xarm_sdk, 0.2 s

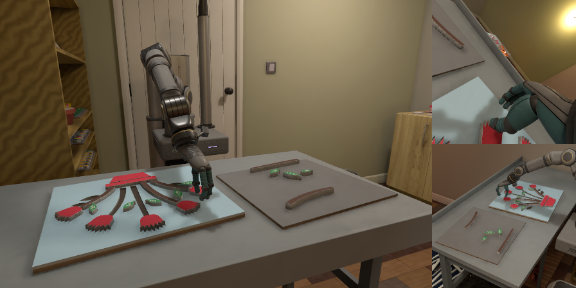R 634 -72 63, 0 0 -100, 99 17 0, 30, tips 13 18 105, 18 60 105, 4 60 105. Base. Camera 1211 -233 329, -92 32 -24, 33 94 -2
arm.set_servo_cartesian([634.1, -71.8, 62.6, 179.8, -0.2, 99.8])
arm.set_gripper_position(312)
arm.move_thumb(13.1, 17.9, 104.7)
arm.move_index(17.9, 59.9, 105.1)
arm.move_middle(3.6, 60.2, 105.5)
base.move(0.0, 0.0, 0.0)

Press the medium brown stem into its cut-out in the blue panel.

arm.set_servo_cartesian([643.4, 6.9, 65.3, 179.8, -0.2, 100.9])
arm.set_gripper_position(301)
arm.move_thumb(13.1, 18.9, 104.9)
arm.move_index(17.9, 59.6, 105.3)
arm.move_middle(3.6, 59.7, 105.7)
